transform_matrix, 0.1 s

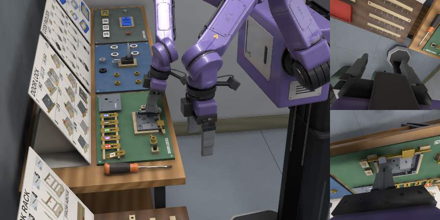R 447 -136 40, 25 -4 -97, 15 99 0, 5. L 446 381 243, 0 0 -100, 0 -100 0, 94. Base. Camera 818 1435 993, -22 -83 -51, -96 27 -1
right matrix: -0.955 0.154 0.254 0.447 0.149 0.988 -0.041 -0.136 -0.257 -0.001 -0.966 0.040; gripper: 0.005
left matrix: 1.000 0.000 0.000 0.446 0.000 -1.000 0.000 0.381 0.000 0.000 -1.000 0.243; gripper: 0.094
base: 0.000 0.000 0.000

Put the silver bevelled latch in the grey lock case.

right matrix: -0.955 0.155 0.253 0.447 0.149 0.988 -0.041 -0.136 -0.256 -0.001 -0.967 0.034; gripper: 0.000
left matrix: 1.000 0.000 0.000 0.446 0.000 -1.000 0.001 0.381 0.000 -0.001 -1.000 0.243
base: 0.000 0.000 -0.001
